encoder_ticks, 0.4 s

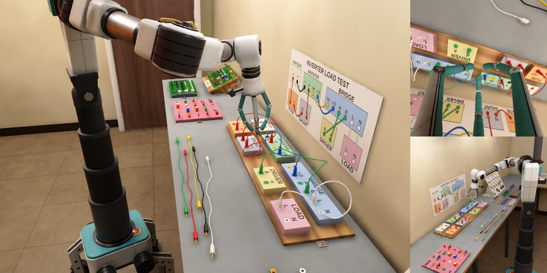R joints 65 73 -83 118 67 -74 -10, 508 -394 198, 15 -4 -99, 52 85 5, 26, tips 0 -20 199, 17 10 199, -17 10 200. Torso joints 525. Base. Camera -107 -1194 703, 40 79 -47, 89 -46 -2
2783,2880,1108,3395,2808,1200,1933,26,0,-20,199,17,10,199,-17,10,200,525,0,0,2048

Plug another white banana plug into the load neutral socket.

2696,2886,1077,3489,2797,1308,2318,26,0,-20,200,17,9,200,-17,10,200,526,0,0,2048
